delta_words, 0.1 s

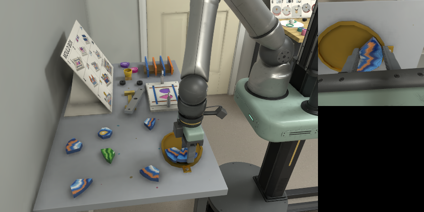R 87 580 590, 0 100 0, 19 0 -98, 47. Camera 612, 0 57 82, 100 0 0

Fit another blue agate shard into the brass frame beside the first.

R right 1 down 5 tipaway 0 close 4
